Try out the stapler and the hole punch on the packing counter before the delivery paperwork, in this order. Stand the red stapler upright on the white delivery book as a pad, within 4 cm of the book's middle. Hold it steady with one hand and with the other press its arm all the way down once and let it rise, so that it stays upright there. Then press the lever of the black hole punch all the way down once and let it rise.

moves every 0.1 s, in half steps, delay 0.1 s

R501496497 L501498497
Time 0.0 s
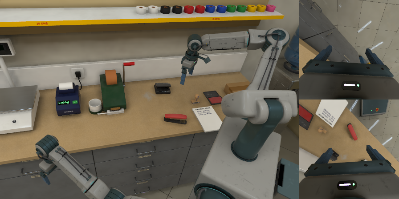C541 R566669495500600500449500414110e654597479 L410738383500600500449500414110e482717340

R501494497 L501494497
R501484497e496482500 L501484497e498484501
R502468495e496468500 L501468497e498468501
R502452495e496450500 L501452497e498452501
R502438495e494440496 L501440497e496444502
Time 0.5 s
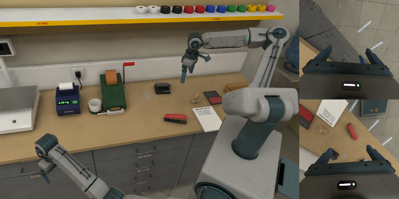C541 R566666496500600500449500414110e654595479 L410735383500600500449500414110e482715340

R503434497e493434494 L501434497e497442503
R501438497e494438496 L501438497e496444502
R501444497e495442498 L501444497e498446501
R501446497e496444500 L501448497e498446501
R501446497e496444500 L501448497e498446501
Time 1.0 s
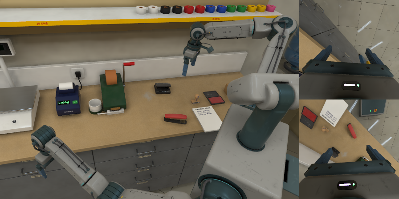C541 R566652495500600500449500414110e654581478 L410721383500600500449500414110e482701340

R503446497e494444500 L501448497e498446501
R503446497e494444500 L501446497e498446501
R502446495e494444500 L501446497e498446501
R500446496e493442499 L501446497e498446501
R500446496e494444500 L501448497e498446501
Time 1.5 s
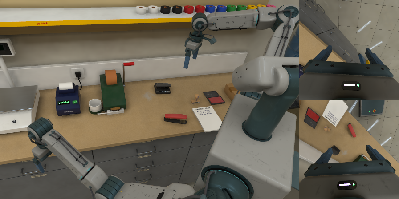C541 R566642495500600500449500414110e654572478 L410711383500600500449500414110e482692340

R501450497e494448502 L501452497e500448500
R501462497e496456506 L501462497e502452499
R503476497 L501476497e502468499
hold
hold
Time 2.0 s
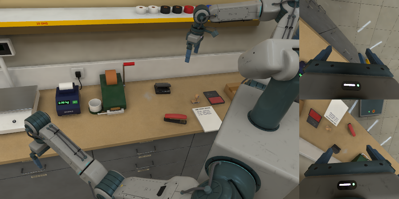C541 R566634495500600500449500414110e654563479 L410703383500600500449500414110e483682340

hold
L500496496
R500496496
R502498495
R500520500500506500500
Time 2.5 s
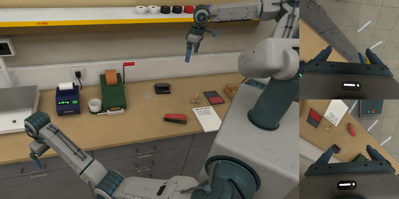C541 R566634495500600500449500414110e654562479 L410703383500600500449500414110e483682340

R500552504499514503500
R497588508497524503500
R496614506493532505500
R498628501493536503500
R501634493491538504500
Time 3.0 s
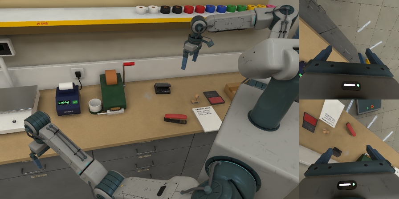C541 R565650497498600497437496422110e654574486 L410703383500600500449500414110e483682340

R504634483491538504500
R505632474492540506500
R507630469492542506500
R507628465490544506500
R509626459489544505500
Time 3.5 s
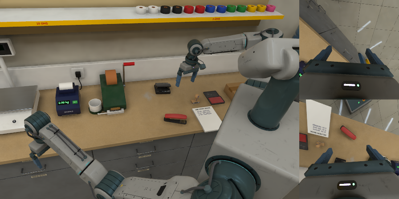C541 R565682493492599491415488448110e658610494 L410703383500600500449500414110e483682340

R511622454489544505500e517580493
R515614448489544505500e517566489
R516606444489544505500e529590475
R519598440487544505500e536610466
R520594440487544505500e540618455
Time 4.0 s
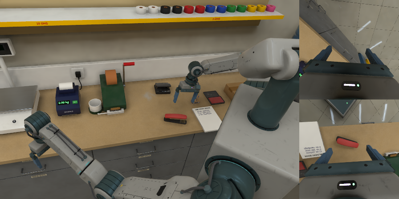C541 R567706483485598486404482477110e662624492 L410703383500600500449500414110e482682340

R522588439487546505500e538608452
R521582437488546503500e541606442
R521574435488546503500
R520568433488544503500
R518558438488540503500
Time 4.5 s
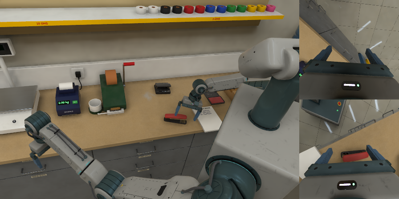C541 R571725471477596483403478512110e670647482 L410703383500600500449500414110e482682340

R517548447490534502500
R511530465492524501500
hold
hold
R501498497
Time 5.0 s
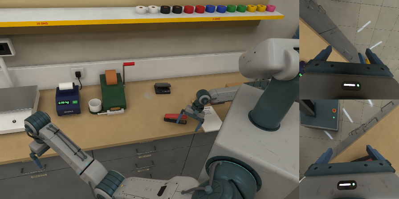C541 R573733462472594482408479532110e676659471 L410703383500600500449500414110e482682340

hold
hold
hold
hold
R502494495
R502494495
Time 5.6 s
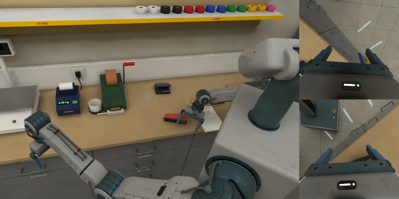C541 R573733462472594482408479532110e677659471 L410703383500600500449500414110e482682340

R502494495
hold
hold
R500496504498508501500
R498496510496520502495
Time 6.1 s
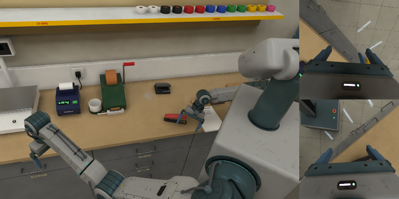C541 R573733462472594482408479532110e677658472 L410703383500600500449500414110e482682340

R494496518493530503500
R494496522491538504492
R493496525491542504500
R492496527491542504489
R491496525489542505500
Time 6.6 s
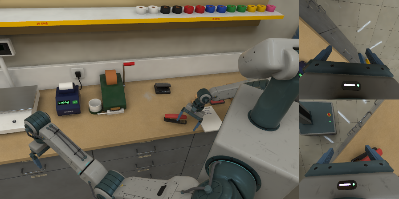C541 R572733466467593484417480553102e676651476 L410703383500600500449500414110e482682340

R491496525489542505500
R491496525489544505500
R492496527491544504495
R494496526491542504500
R494496526491542504497
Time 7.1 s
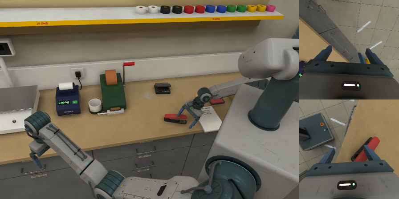C541 R570733473459590489442483580094e675644480 L410703383500600500449500414110e482682340

R494496526489542505500
R492496527489542505497
R494496526489542505500
R494496526491542504497
R494496526491544504500
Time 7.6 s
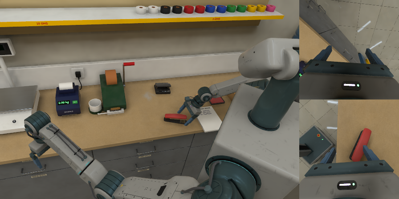C541 R568733479454589494467489594088e674642481 L410703383500600500449500414110e482682340

R494496528491544504497
R494494528489544505500
R494494528489542505500
R495496524491538504500
R495496519493530503500
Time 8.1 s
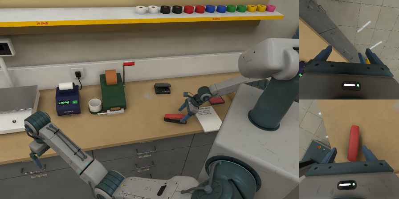C541 R566732485451587502499497600082e674642481 L410703383500600500449500414110e482682340

R498496512496520502500
R502496504498510501497
R502496499500502500497
R503496497500500500497
R501496497500500500497
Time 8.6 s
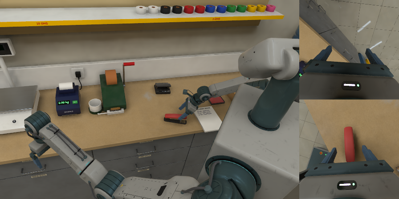C541 R566733488450587506514501599082e674645480 L410703383500600500449500414110e482682340

R501496497500500500497
hold
R503496497
hold
hold
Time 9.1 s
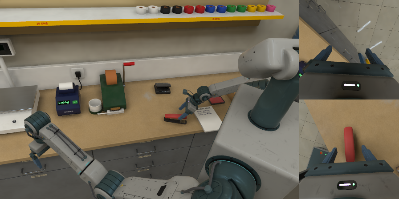C541 R566732488450587506514501599079e674645480 L410703383500600500449500414110e482682340

hold
R492516501502498499493
R482536503502498499486
R467558503
R461566501500498500483
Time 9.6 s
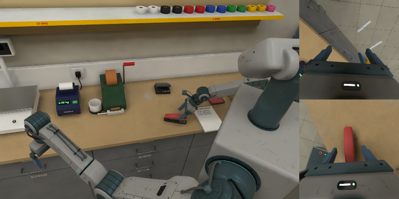C541 R564737489451587507513500599079e675662470 L410703383500600500449500414110e482682340

R465556499
R475538497
R488518498
hold
hold
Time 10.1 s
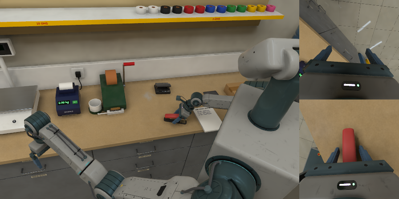C541 R558746489451587506512500599062e670680459 L410703383500600500449500414110e482682340

R501498497500500500460
R501496497500500500460
R499496498500500500460
R499496498500500500460
R501498497500500500461
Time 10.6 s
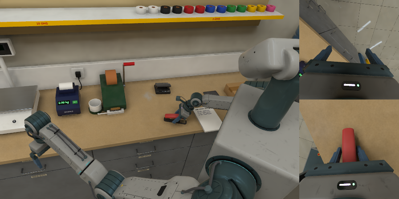C541 R558747489451587506512500599038e670681459 L410703383500600500449500414110e482682340

hold
hold
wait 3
R501484497 L506502515501492493494
R504468500 L512506534503484486485
R518444508501504502500 L520510554504476479500
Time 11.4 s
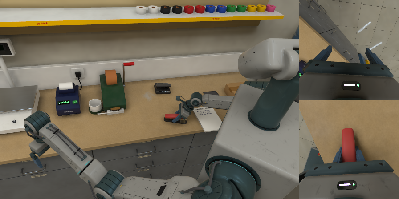C541 R558746489451587506512500599035e670680459 L411704384502600500451501413110e482682340

R535430516501512502500 L527512565505472474478
R540438523501524502500 L531512569505468470500
R535458522500534500500 L534512571507466469491
R532478526500540500500 L535514568507466469500
R533486527500544500500 L536514565507466469491
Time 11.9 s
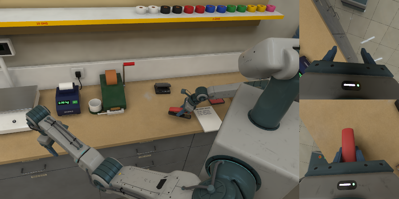C541 R565735494452587513527501596035e675657474 L416707400522597506473512404078e479673347

R535492531500546500500 L539512564507466469500
R537494532500546500500 L542512565507466469491
R540496533502546499500 L546510563507466469500
R542496533502546499500 L547512561505466470491
R541496531502546499500 L547510556505466470500
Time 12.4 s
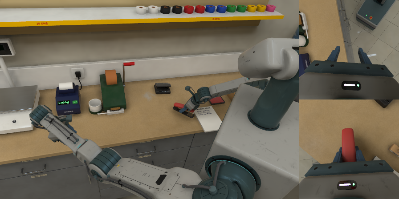C541 R572735501459587528557500582035e675645479 L425710414541589518502519402051e477666352

R541496531501546502500 L549510555507466469491
R541496526501546502500 L552510552507466469500
R542496524500546500500 L555510553507466469491
R543494519502546499500 L557512550507468469500
R545496514502546499500 L559510547507466469491
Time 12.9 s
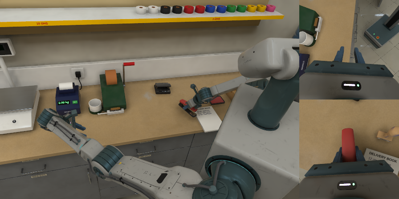C541 R580735508471587540582501557035e674640482 L436713427554577533531518407033e479665355

R545496509502546499500 L560510545507466469500
R546496507500546500500 L563510543507466469491
R545494505500546500500 L565508542507466469500
R546494501500546500500 L566510540507466469493
R546496496502546499500 L567510537505466470500
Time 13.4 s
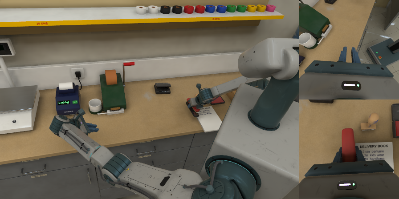C541 R590735510486587548597501526035e674639482 L449716438559563551557512419006e487676354

R546496492502546499500 L568510534505468470495
R547496489502546499500 L564506530506472472500
R548496485500544500500 L555506523505476476500
R546496481500544500500 L536502513505484485500
R545496479500546500500
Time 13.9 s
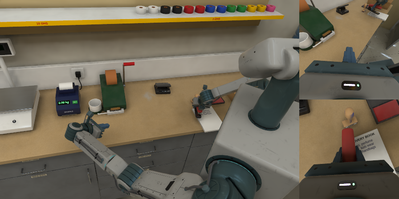C541 R600736509503587550600501492035e675641481 L462718445558549565575501433000e500689352

R547496476500546500500
R548496474500546500500
R549496471502546499500
R547496472501546497500
R547496472499546498500
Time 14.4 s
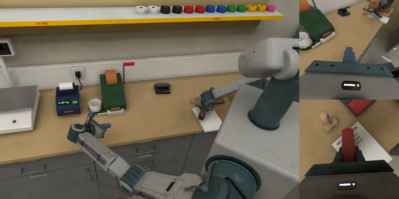C541 R610736504520587546591501458035e675640481 L463719446557547567576500435000e503691352

R543498473500544500500
R539502475500544500500
R536508477500542500500
R528522480500530500500
R522532485
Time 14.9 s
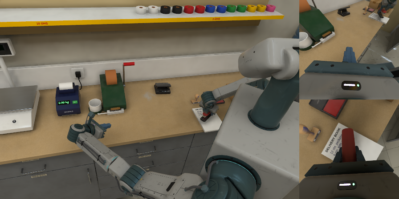C541 R618738499534587536573500431035e676641480 L463719445557547567576500435000e503691352

R513534490
R508522492
R502510495
hold
hold
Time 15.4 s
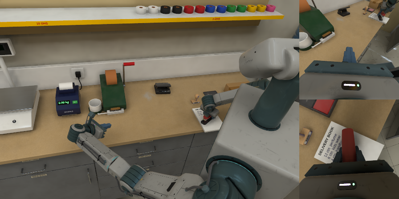C541 R620744498535587535570500428035e680653471 L463719445557547567576500435000e503691352

hold
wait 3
L502496495
hold
hold
hold
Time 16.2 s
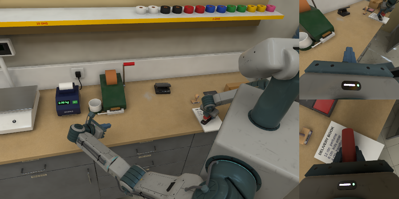C541 R620744498535587535570500429035e680653471 L463719445557547567576500435000e503691352

R502498499502500499540
R502498499502500499540
R502496499502500499540
R501496497499500498540 L501496497
R501496497499500498540
R501498497500500500523
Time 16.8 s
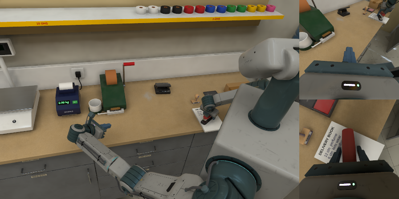C541 R620744498535587535570500429072e681654470 L463719445557547567576500435000e503691352

hold
hold
hold
R501500497
R501504497
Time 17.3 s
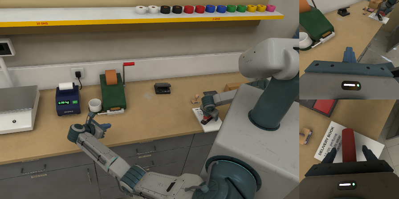C541 R620744498535587535570500429084e681654470 L463718445557547567576500435000e503691352

R501508497
R501510497
R501512497
R501510497
R501506497
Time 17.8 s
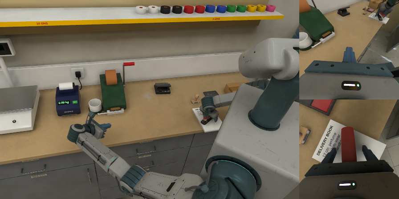C541 R620746498535587535570500429084e681658467 L463718445557547567576500435000e503691352

hold
hold
hold
R494510496
R482514494
R456516488495500504500
